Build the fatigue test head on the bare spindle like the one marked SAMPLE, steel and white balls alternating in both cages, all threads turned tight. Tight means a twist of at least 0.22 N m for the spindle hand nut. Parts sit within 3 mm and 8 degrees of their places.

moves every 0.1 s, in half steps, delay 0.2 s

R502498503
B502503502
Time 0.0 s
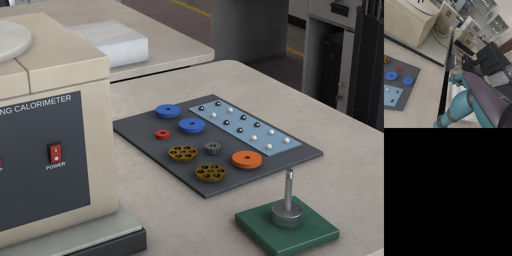C525 R504563637500600500404500471096t515488623i521606624m504606625r487607622l472604602e579439643

B507512506
B514524513
B521536519
B527545524
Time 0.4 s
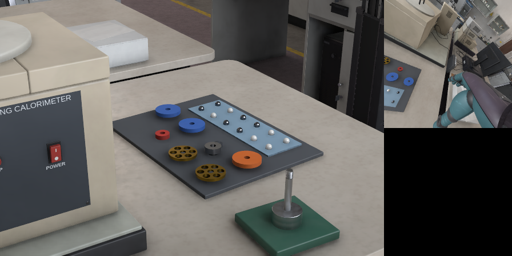C525 R504563631500600500405500469096t515488623i521606624m504606625r487607622l472604602e579439638

B531552527
B533555530
B533556530
B531554529
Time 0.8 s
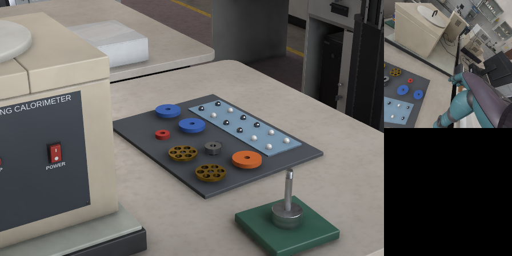C525 R502563598500600500408500462096t515488623i521606624m504606625r487607622l472604602e576439611

B528549526
B523540522
R502498506 B518530517
B511519511
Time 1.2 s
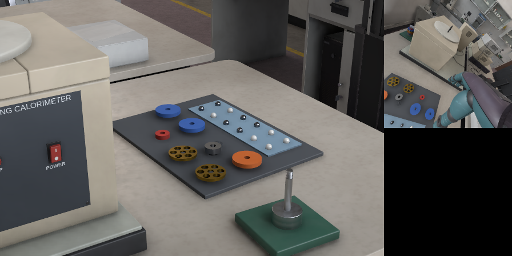C525 R503563565500600501411500455096t515488623i521606624m504606625r487607622l472604602e576439585

hold
hold
hold
hold
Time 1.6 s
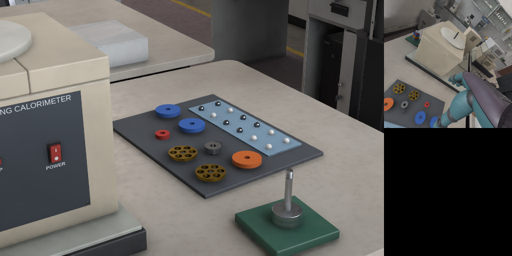C525 R504563558500600500412500453096t515488623i521606624m504606625r487607622l472604602e576439579

hold
hold
hold
hold
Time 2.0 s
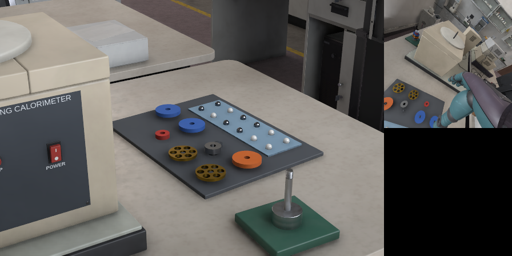C525 R504563558500600500412500453096t515488623i521606624m504606625r487607622l472604602e576439579

hold
R502502503
R501512502e500514500
R501526502e500528500
R501542502e500544500
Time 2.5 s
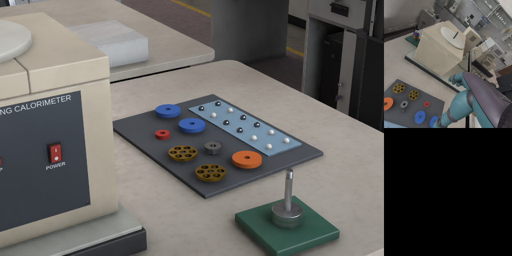C525 R504564558500600500412500453096t515488623i521606624m504606625r487607622l472604602e576440578

R502556503e497554492
R502564503e496560486
R502564503e496562486
R501558502e497558492
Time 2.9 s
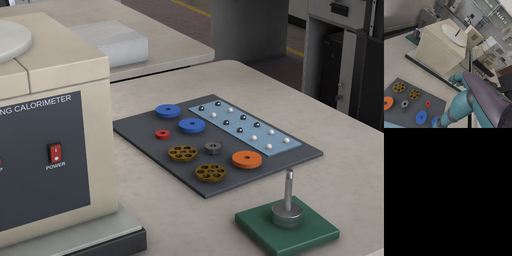C525 R504572558500600500412500453096t515488623i521606624m504606625r487607622l472604602e576448577

R501552502e500554500
R501550504e501552502
R501550504e501552502
R501552504e500554500
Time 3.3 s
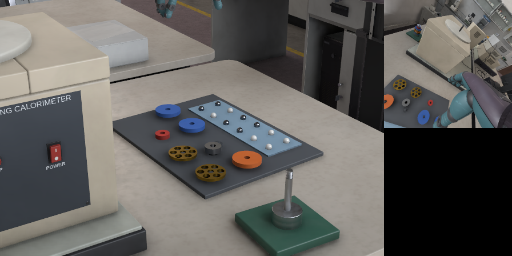C525 R504582558500600500412500453096t515488623i521606624m504606625r487607622l472604602e576457576

R501552502e501554502
R501552502e501554502
R501552502e501554502
R502554503e500554500
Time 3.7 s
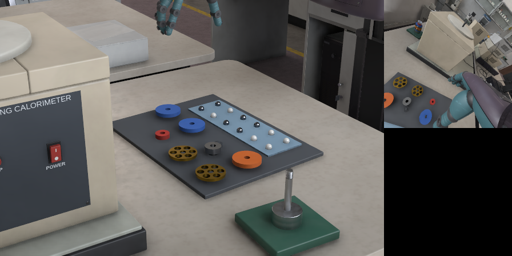C525 R504591558500600500412500453096t515488623i521606624m504606625r487607622l472604602e576466576

R502554503e500554500
R502548503e503550508
R501536502e506542520
hold
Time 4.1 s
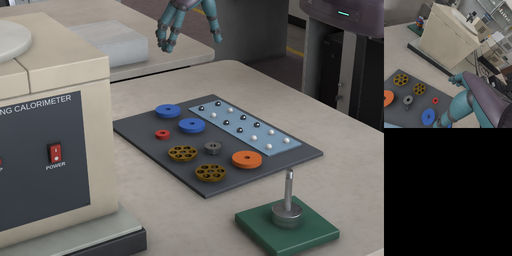C525 R504600558500600500412500453096t515488623i521606624m504606625r487607622l472604602e576475576

hold
hold
hold
hold
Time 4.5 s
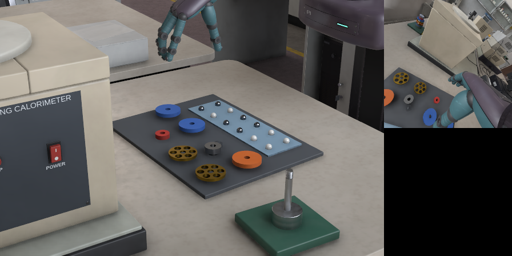C525 R504602558500600500412500453096t515488623i521606624m504606625r487607622l472604602e576478579

Rr500499500
Ri501500500m501500500r500482501l500495503
Ri502500500r501452490l503467506
Rm502500500r502437461l507440489
Ri502500500r502455449l507442460
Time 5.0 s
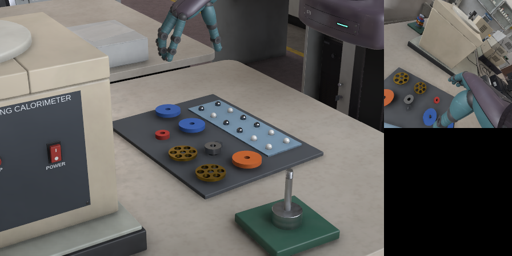C525 R504602558500600500412500453096t515488623i522605624m504606625r488596623l472601604e576478579

Rl502469454
Rr501498480l501494469
Rl501501491
R501502504t500504501i500494501m500495500r500500495l501501496
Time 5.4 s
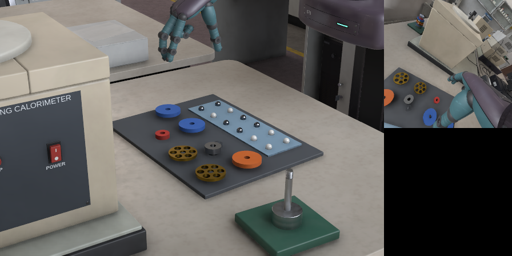C525 R504602558500600500412500453096t515488623i524605624m506606625r490540572l478538566e576478579

R500518514t500512501i500485501m500488500
R498540530500498500500t500511501i500486501m500488500
R498568544500496500500t500513500i500489500m500488500
R495590551t500505500i500496500m500495500
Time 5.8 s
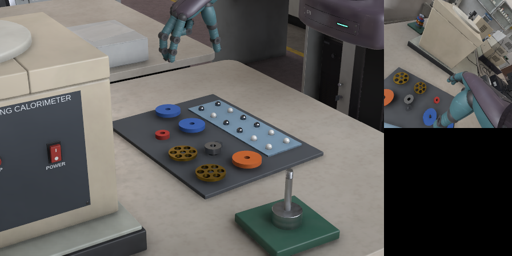C525 R504604559500600500412500453086t515495624i524595626m506598625r490540566l479539560e575480576

R495606554498494501500t500506500i500497500m500495500
R496616548t500504500i500499500m500498500e400616403
R498614540498494501500t500511500i500496500m500495500r500500498l500500498e403622415
R500608529t500503500i500499500m500498500r501500500l500500499
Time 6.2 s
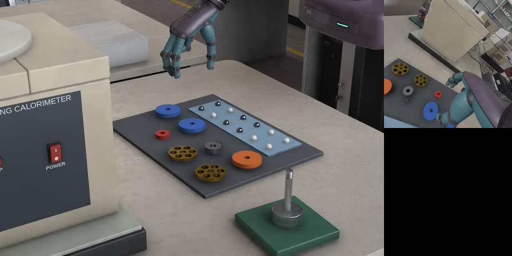C525 R503619567500600500413500451069t515504624i524588626m506590625r490540566l479539560e561493561

R500590519500496500500t500499500i500501500r500500501
R500572512r500500501l500500501
R501546504t500497500
hold
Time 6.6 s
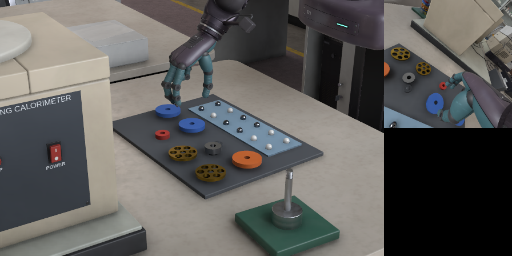C525 R503636571500600500414500448064t515508624i524587626m506587625r490540566l479539559e549511551

hold
hold
hold
hold
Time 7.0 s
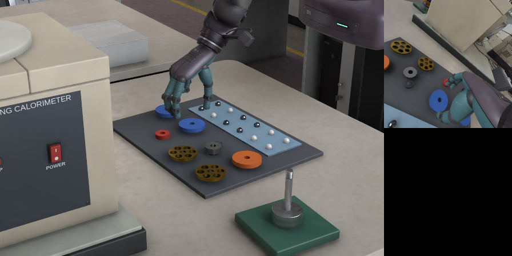C525 R503640571500600500415500448066t515507624i524588626m506587625r490540566l478539560e547514550

hold
R502498503
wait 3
R501510502
R501520502
R501528502
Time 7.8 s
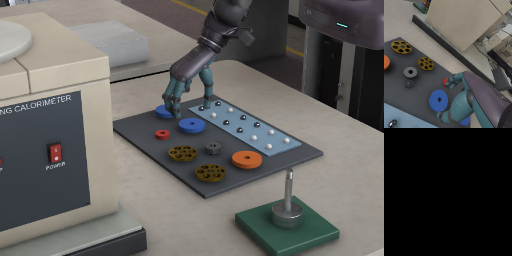C525 R503641572500600500415500448066t515507624i524588626m506587625r490540566l478539560e547514550

R501528502
R501528502e490536485
R501528502t500505500i500496500m500495500
R501524502
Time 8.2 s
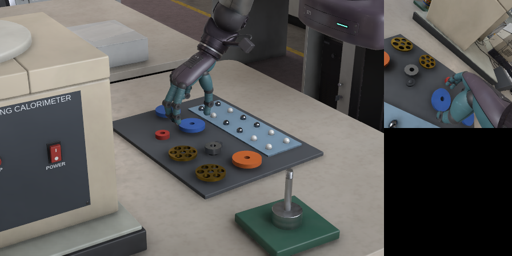C525 R503645572500600500414500448066t515507624i524588626m506587625r490540566l478539560e545519548

R501520502t500505500i500496500m500495500
Rt500504500i500496500m500495500
R501506502t500499500i500496500m500495500
Ri500495500m500495500
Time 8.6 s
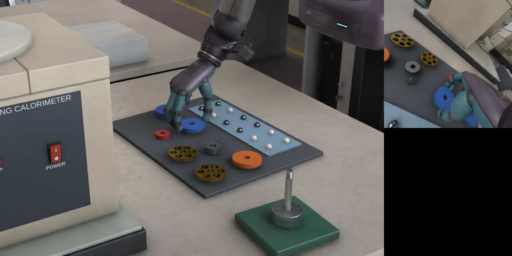C525 R503649571500600500415500448055t515512624i524582626m506581625r490540566l478539560e544523547

Ri500495500m500501500
Ri500499500
Rt500506500i500498500m500497500
Rt500512499i499495499m500493498r500500497l501500498
Rt501516498i499493499m500491498
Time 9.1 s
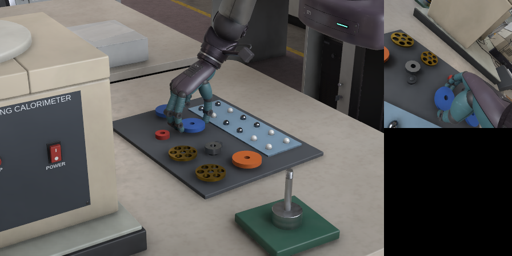C525 R503649571500600500415500448055t515510624i524580626m506580626r490540566l478539560e543523547

R501496502i499493499r500500497l501500497
R501492502t500515498i499492499m500491498r500500497
R501484502r500500497l501500498
R501474502r500500497l500500498
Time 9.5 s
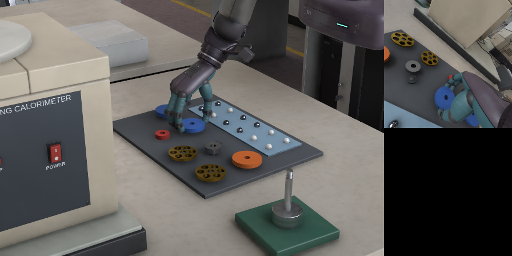C525 R503649571500600500415500448051t516512624i524579625m506578625r490540563l479540557e544523547

R499464503r500500497l500500498
R499456503
R499466503r500501497l500501498
R501478502
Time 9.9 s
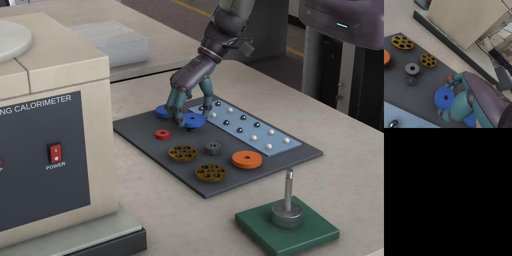C525 R503644571500600500415500448051t515512624i524579625m506578625r490540559l479540554e545518548

hold
Rr499501499l500501498
hold
hold
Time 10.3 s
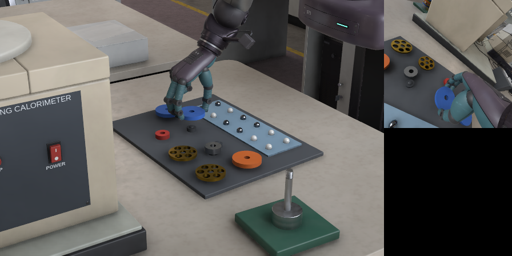C525 R503642571500600500415500448051t515512624i524579625m506578625r490541557l478541551e547515549

R504470495r500501499
R507442486e544442512
R519416459e579412518
R530412433e601404520
R541420406
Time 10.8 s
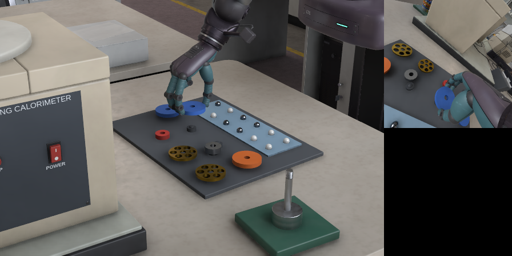C525 R504633568500600500414500448051t515512624i524579625m506578625r490542556l478541551e552508551

R549434389
R554450378
R555462373
R556472370
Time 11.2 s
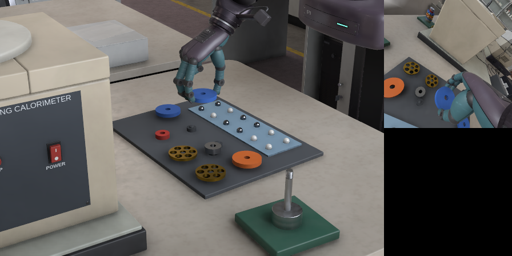C525 R511623552500600500415500448051t515512624i524579625m506578625r490542556l478541551e571494554

R557480369
R556486367
R556490367
R558492366
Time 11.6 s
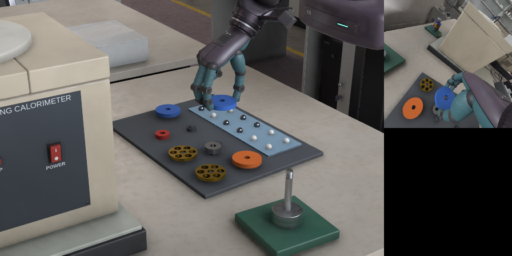C525 R520620530500600500414500448051t515512624i524579625m506578625r490542556l478541551e585492552

R559492368
R559492368498500501500
R557492369
R557492369
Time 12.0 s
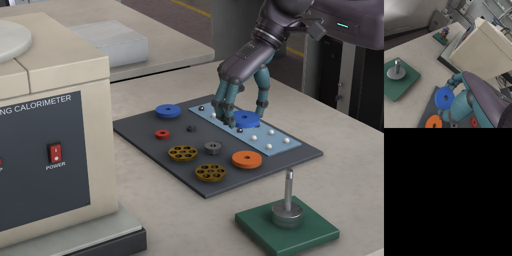C525 R530619507500600500414500448051t515512624i524579625m506578625r490542556l478541551e597495547

R556492370
R551498381e529536471
R546504395
R533512423
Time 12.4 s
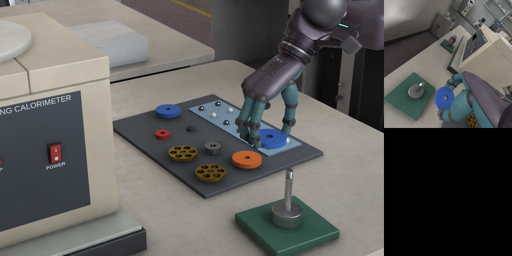C525 R539618485500600500414500448051t515512624i524579625m506578625r490542556l478541551e605501542

R524518449
R512516475
hold
R502500499
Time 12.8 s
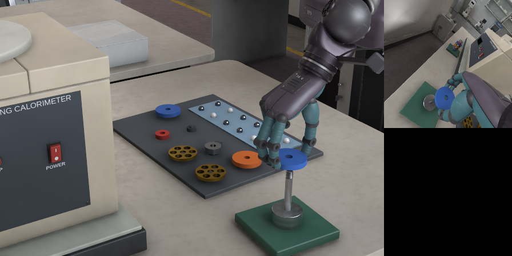C525 R543621474500600500414500448051t515512624i524579625m506578625r490542556l478541551e607506538

hold
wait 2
R499502503
R499506503
R499510503
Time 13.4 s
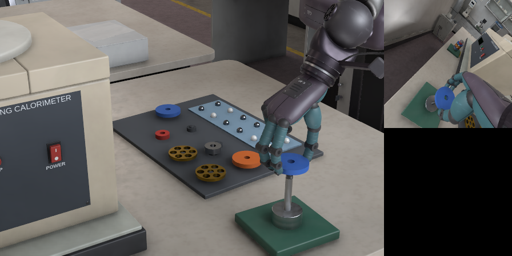C525 R544622474500600500415500448051t515512624i524579625m506578625r490542556l478541551e607507538

R499508503
R499508503
R499508503
hold
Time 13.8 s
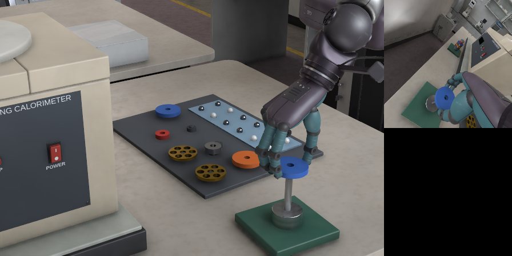C525 R543623474500600500414500448051t515512624i524579625m506578625r490542556l478541551e607508537

hold
hold
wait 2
R502522503
R502546503
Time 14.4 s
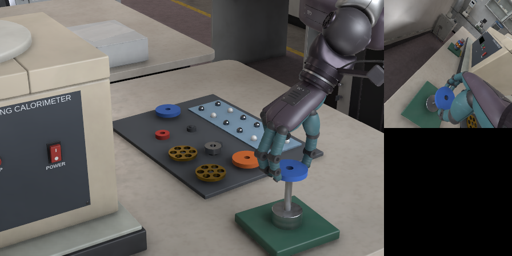C525 R543625474500600500414500448051t515512624i524579625m506578625r490542556l478541551e607509536

R502570503
R499578503
R499570503
R499556503t501511499i500494499m500494499r500501500
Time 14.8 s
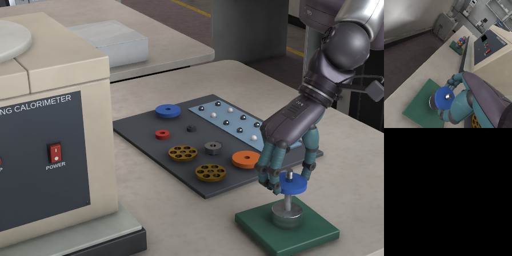C525 R543634474500600500415500448051t515512624i524579625m506578625r490542556l478541551e608516532

R501534502t500504500i500498500m500498500
R501518502t500499500i500501500m500501500r500499500
Rt500497500i500504500m500503500r500499500
Rt500495500i500505500m500505500
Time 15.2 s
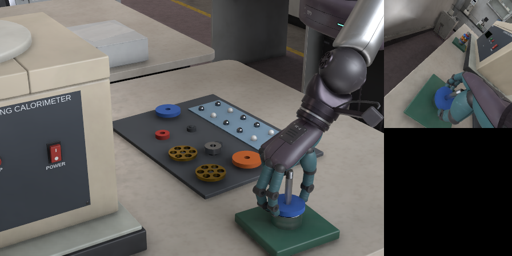C525 R543642474500600500415500448053t515511624i524579625m506579625r490542556l478541551e609523529

Rt500494500i500507500m500508500r500500503l500500503
Rt500497500r500499504l500499503
Rm500503500r500499508l501498506
Rt500501500l500499503
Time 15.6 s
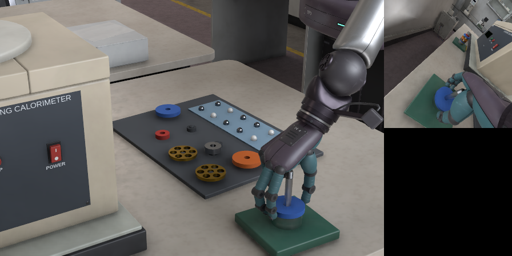C525 R543642474500600500414500448066t515505624i524586625m506586625r490541559l478541553e609523529

R502484503m500501500l500500503
R502460503r500500502l500500502
R501426502
R499400503r500500501
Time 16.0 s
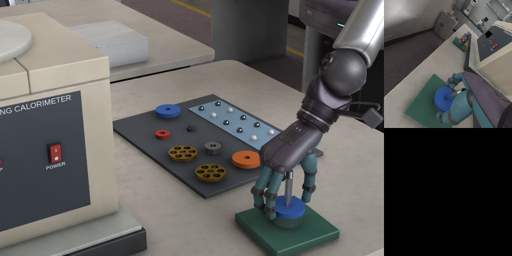C525 R543640474500600500414500448066t515506624i524587625m506587625r490541565l478540557e609521529

R491392515500498500500l501500501
R475400538500494500500
R456428565500490500500
R438462588500486500500l500499501
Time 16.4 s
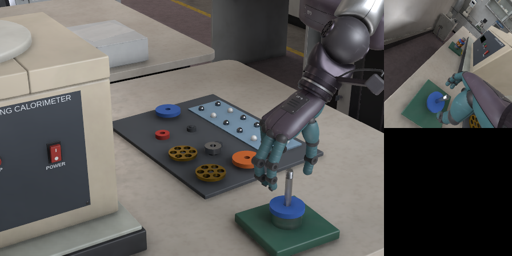C525 R542624476500600499415499447066t515506624i524587625m506588625r490540566l479540559e606508537

R428490602500484500500
R424506610500484500500
R424514610500484500500
R427522610500482500500
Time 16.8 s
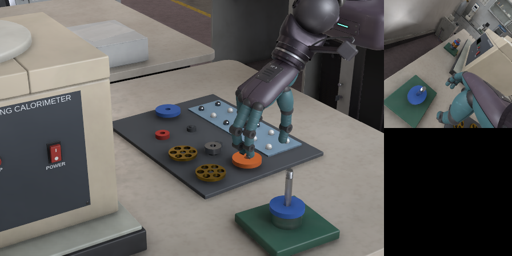C525 R531620491500600500420499440066t515506624i524587625m506588625r490540566l479539560e594499544

R429534607500482500500e399500521
R432552600500482500500e401520505
R443568585500484500500e412542486
R457582566500484500500e424562471
